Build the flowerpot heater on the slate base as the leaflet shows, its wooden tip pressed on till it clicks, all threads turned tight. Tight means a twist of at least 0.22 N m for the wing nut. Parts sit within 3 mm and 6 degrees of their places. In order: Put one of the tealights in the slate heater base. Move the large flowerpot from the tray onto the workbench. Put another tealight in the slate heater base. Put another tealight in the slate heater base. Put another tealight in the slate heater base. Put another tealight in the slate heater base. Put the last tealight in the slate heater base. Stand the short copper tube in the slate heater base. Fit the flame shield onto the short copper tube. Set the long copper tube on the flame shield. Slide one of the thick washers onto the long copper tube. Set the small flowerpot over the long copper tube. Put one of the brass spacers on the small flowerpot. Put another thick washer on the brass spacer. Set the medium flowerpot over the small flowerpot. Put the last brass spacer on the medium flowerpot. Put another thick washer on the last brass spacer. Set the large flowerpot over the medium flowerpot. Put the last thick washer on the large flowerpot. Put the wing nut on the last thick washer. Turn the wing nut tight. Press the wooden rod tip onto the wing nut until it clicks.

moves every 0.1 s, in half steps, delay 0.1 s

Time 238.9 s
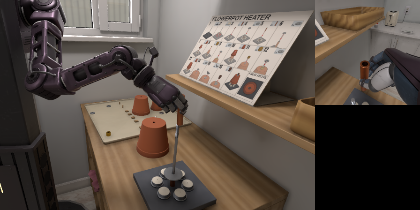C522 R518552374554577535555500417011t511527604i519551605m505551605r491536547l482535543e419542391

hold
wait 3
R496496505
hold
hold
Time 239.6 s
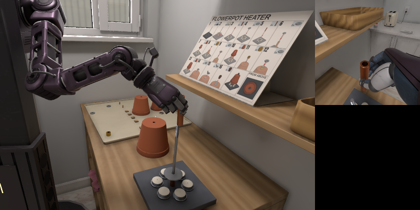C522 R518552374554577535555500416011t511527604i519551605m505551605r491536547l482535543e418542391

hold
R497498515
R498496529499500503500
R499498542497500506500
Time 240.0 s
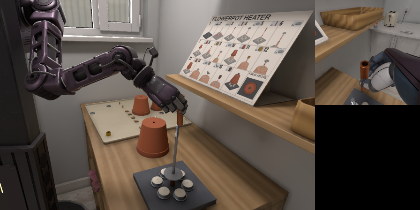C522 R518552375554577535555500416011t511527604i519551605m505551605r491536547l482535543e418543391

R502500547497500506500t503516494i499490496
R500506537
R498512522498498501500
R497510506
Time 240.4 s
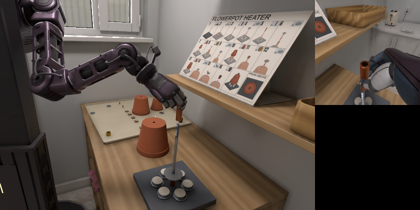C522 R519553383551579534555500416011t511527604i520550605m505550605r491536547l482535543e420544393

R497502502
R497498502
hold
hold
R498500501
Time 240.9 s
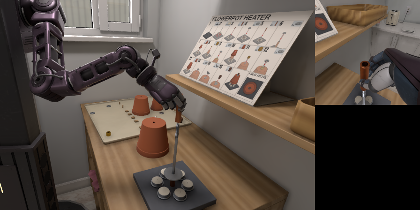C522 R519554384551579534555500417011t511527604i520550605m505550605r491536547l482535543e420545394

R498504501499502503500
R498506501
R498508501
R497510502
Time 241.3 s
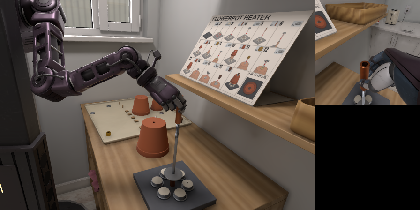C522 R519555383550580533555501416011t511527604i520550605m505550605r491536547l482535543e420545394

R497510502
R497508502
R497510502
R497510502
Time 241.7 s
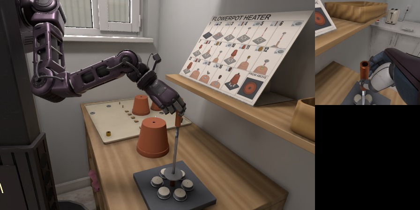C522 R519558384550580533555500416011t511527604i520550605m505550605r491536547l482535543e420546395

R497508502
R498504501
hold
hold
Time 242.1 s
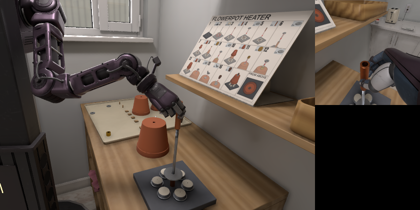C522 R519560383550580533555500416011t511527604i520550605m505550605r491536547l482535543e419547396

hold
R498516504
R498536504
R497552502
R497558502
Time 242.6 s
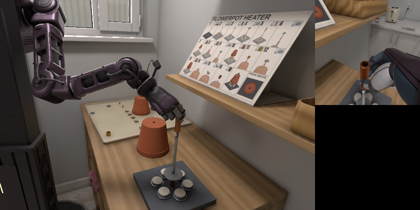C522 R519564384550580533555501416011t512527604i520550605m505550605r491536547l482535543e419548397

R497564502t504517494
R497564502500500500500
R496564500
R496564500
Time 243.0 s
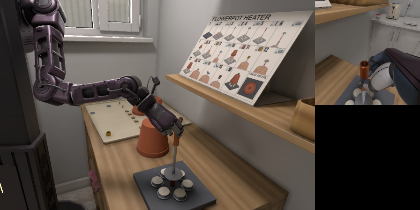C522 R519577384550580533555501416011t512527604i520550605m505550605r491536547l482535543e417552401

R497564502500500500500
R498562504
R497562502
R497556502500500500500
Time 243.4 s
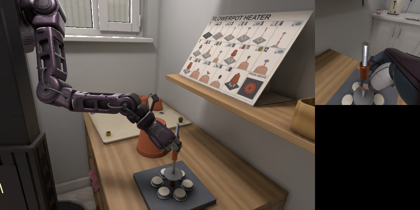C522 R519591384549580534555501417011t513527604i520550605m505550605r491536547l482535543e418554404

R497544502
R497530502
R497520502
R497514502
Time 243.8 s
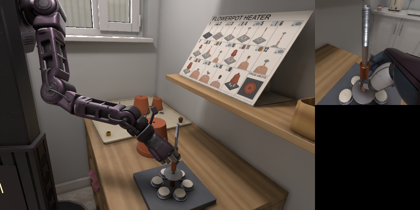C522 R518601384549580534555501417011t513527604i520550605m505550605r491536547l482535543e419555406

R497508502
hold
Rt502517494i498490496m500492496
hold
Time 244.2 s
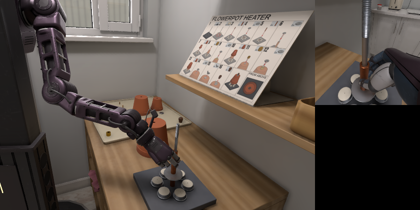C522 R518604384549580534555501417011t513527604i520550605m505550605r491536547l482535543e420555407

hold
R498496501e506504506
Re509510520
Re512514533
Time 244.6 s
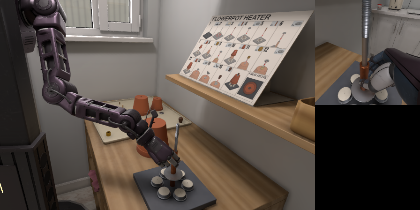C522 R518604384549580534555501417011t512527604i520550605m505550605r491536547l482535543e420555408

Re515514538
Rt501509497i499495498m500496498
Rt501500500i500499500m500499500e508506514
R498496501t500498500i500502500m500502500
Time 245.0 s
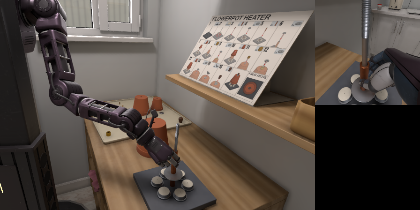C522 R518604384549580534555502417011t512526604i520550605m505550605r491536547l482535543e422558414

Rt500496500i500504500m500505500
Rt500492500i500509500m500510500r500500501l500500501
Rt500494500i500508500r500500503l501497503
R493492499r500499503l500499503
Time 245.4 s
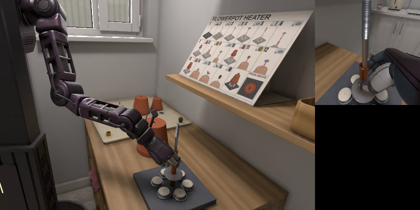C522 R519603384549580534555501417021t512521604i520555605m505555605r491536547l482536543e422559415

R485482495r500498505l500499504
R474474487l500499503
R460470482r500500503l501499503
R455474482r500500502l501499502
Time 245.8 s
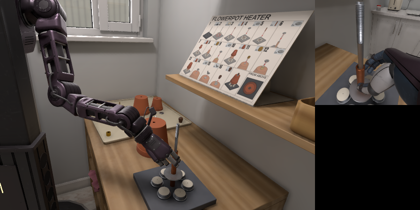C522 R516600382549580534555501417030t512518604i520560605m505561605r491534553l481533547e419559413

R462480485r500500502
R474488491l500500501
R487494498
hold
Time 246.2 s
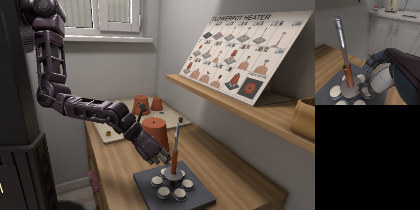C522 R508596379549580534555501417030t512518604i520560605m505561605r491534555l482532549e412559411

R498498501
hold
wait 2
Ri500502501m500499500
Rt500494501i498509502m500493497
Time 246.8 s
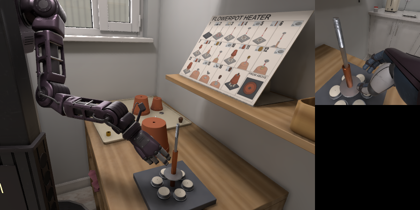C522 R508596378549580534555501417030t512518604i520560605m505561605r491534555l482533550e412559411

Rt500484501i496519501m499482482
Rt500476500i494523499m500477466
Rt501478498i495519497m501485467
hold
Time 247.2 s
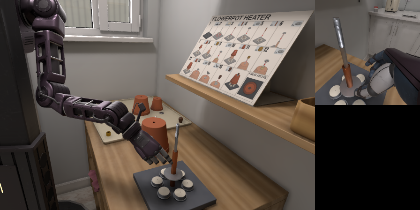C522 R508596378549580534555501417045t512503606i516579606m504541586r491534555l482533550e412559411

Rm500500490
hold
Rm500500497
R501488502500496500500t500508501i499492501
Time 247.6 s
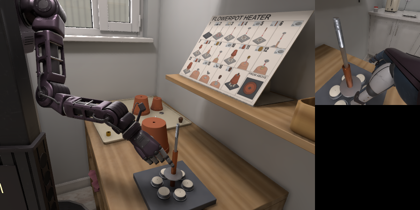C522 R508596378549580534555501417061t513490603i513589604m505537564r491534555l482533550e412559411

R506472503499490503500t500511497i500488497
R514446504501482506500t500512493i500487492
R522422506502472508500t500512487i500488487
R526408509504466507500t500510491i500493493
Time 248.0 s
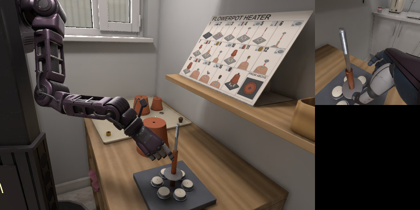C522 R510591379545581537561503421042t513501601i513576601m505536563r491534555l482533550e413557406

R527400508504464507500t499504499i500498500m500500499
R525402511503462510500t499500499i500499498m500501500e549438449
R519412517503462510500t500501499i500499499m500501500
R511428528503462510500t500506498i500495498m500500498r500500498l501501499
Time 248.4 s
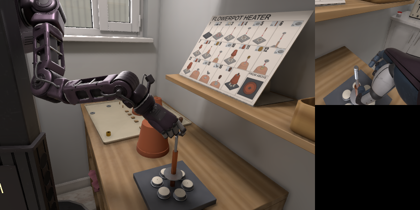C522 R515571380529582549578509438031t513509594i513569595m505537562r491534555l482533550e421545394

R501446534502464508500t501510497i501491498m500500497l501500498
R491464544501462506500t500499499i500502499m500499501r500500501l500500501
R481482552501462506500t500497499i500504499l500500501
R472500560500462504500m500500502e494490490
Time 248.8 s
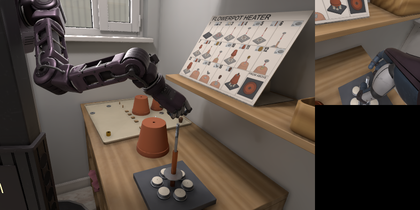C522 R516559388510583555591515462022t513516591i513563592m505537560r491534554l482533549e427537389

R462516570502462503500t500498499e483498491
R456526576502462503500e478498490
R453532579500462504500e479504496
R451534580500462504500e483500494
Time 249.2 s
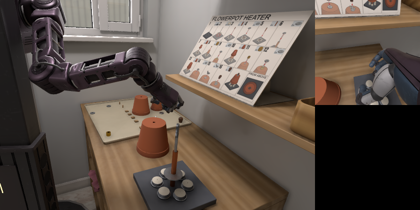C522 R509562401492583556598517488028t513511591i513568591m505537562r491534556l482533550e424536388

R451534580502462503500e487504498
R451534580502462503500e491510505
R451534580500462504500e497504502
R450534581500462504500e502504503
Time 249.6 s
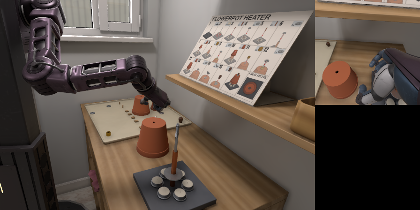C522 R498569418475582551597520515029t513511591i513568591m505537562r491534556l482533550e421537387

R450534581500462504500e507508508
R452534582502462503500e512502505
R452534582502462503500e518502508
R451534580500462504500e520506514
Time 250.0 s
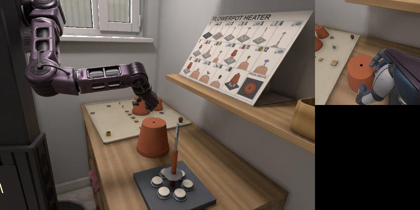C522 R488576434459581542588523541029t513511591i513568591m505537562r491534556l482533550e421538388

R451534580500462504500e528500512
R451532583500464504500e532502516
R450532581500464504500
R451534583500462504500
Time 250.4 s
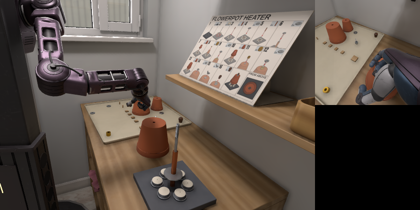C522 R478584450447579529573525564029t513511591i513568591m505537562r491534556l482533550e426538391

R452534582500462504500
R452532582500462504500e546508536
R450532581501462502500e549506541
R450534579499464503500e543514551
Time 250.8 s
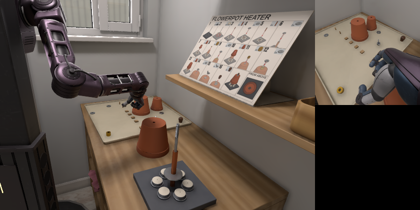C522 R468591467438577514552527581029t513511591i513568591m505537562r491534556l482533550e434542399

R450534581500464504500e548514560
R451532583500462504500e553508564
R450532581501462502500e544512574
R450532581501462502500e542510582
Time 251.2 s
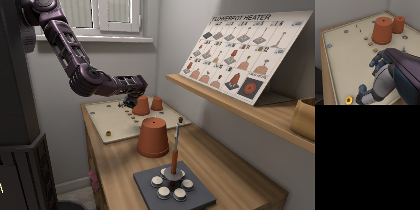C522 R457598483434575496527528592029t513511591i513568591m505537562r491534556l482533550e444544410

R450532581502464503500e540508590
R451534580499464503500
R450532581499464503500e519514606
R447528581501464502500e514510609
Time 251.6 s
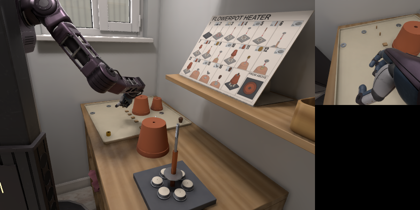C522 R447605500436574478499528596029t513511591i513568591m505537562r491534556l482533550e451547429

R443524578502464503500e505506610
R440520577507468501500e492508599
R434514579516478496500e477516573
R426508576523486492500
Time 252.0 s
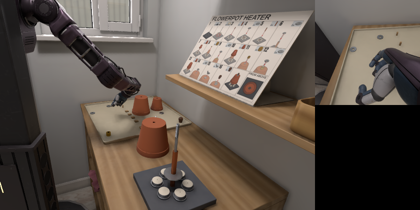C522 R436611516442573463474526593029t513511591i513568591m505537562r491534556l482533550e452549452

R418502574527490491500
R419498571527490491500
R422496569526490492500
R432496562524492493500
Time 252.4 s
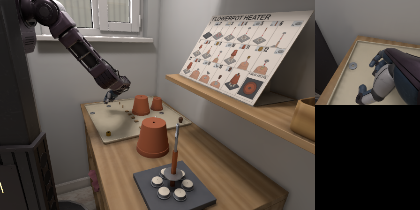C522 R420612532449581472466511593029t513511591i513568591m505537562r491534556l482533550e444554461

R450498545518494495500
R468498525510496497500
R485498511
hold
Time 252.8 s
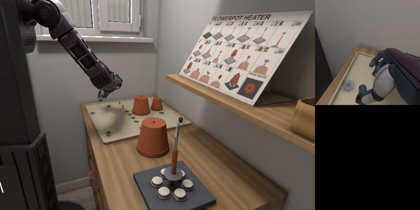C522 R409612543454586479461501592029t513511591i513568591m505537562r491534556l482533550e438556467

hold
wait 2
R499500498
R500500496
hold
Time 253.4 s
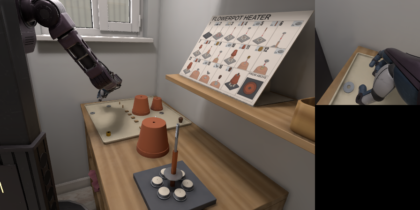C522 R409612543454586480461501592029t513511591i513568591m505537562r491534556l482533550e438556468

hold
hold
R489516497502500499500
R480534493
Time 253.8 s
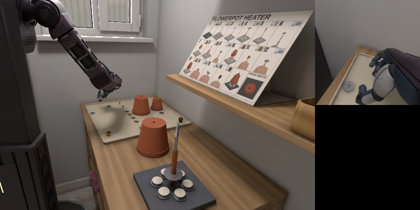C522 R409612542454586480461501592029t513511591i513568591m505537562r491534556l482533550e438556467

R466554489
R458566487502500499500
R461566488
R472556491
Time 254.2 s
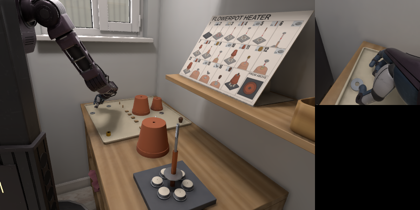C522 R402624540454587481461500592029t513511591i513568591m505537562r491534556l482533550e432559468

R483546494
R494534497
R497518499
hold
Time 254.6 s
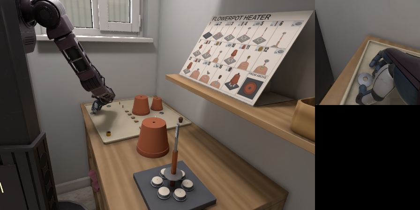C522 R399633539454587481461500592029t513511591i513568591m505537562r491534556l482533550e425561471

hold
hold
R497504499t500505500i500495500
R497510499
Ri501495500
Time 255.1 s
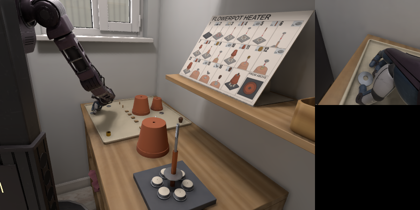C522 R399634539454587481461500592027t513512591i513567592m505537562r491534556l482533550e425561472

Rt500503500i500495500
Ri501495500
Rt500501500i501495500
Rt499497500i500495500
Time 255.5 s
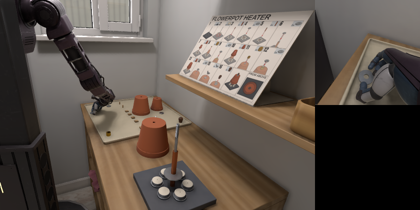C522 R399635539454587481461500592020t514516590i514560591m505537562r491534556l482533550e424561473

Ri500495500
Ri500495500
Rt499500501i500499500
Rt500503500i501498499m500500499r500500499
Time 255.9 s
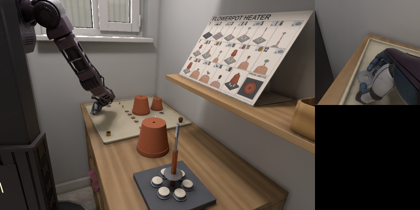C522 R399635539454587481461500592019t514514590i515554592m505537562r491534556l482533550e424561473

Rt500504499i501497498m500500497r500500498l500500498
Rt500505499i501496498
Rt499505499i500494498m500500497r500500498
Rt499505499i501493498m500500497r500500498l501500498
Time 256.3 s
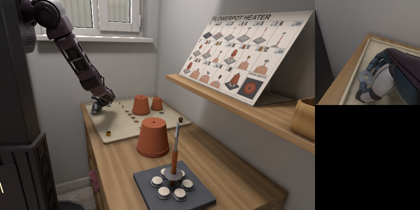C522 R399635539454587481461500592017t515516591i515555592m505537560r491534554l482533548e424561473

Rt499505498i501492497r500500498
Ri502491496m500500497r500500498l501501498
R498492501t498506497i501490495r500500498l500500498
R498472501
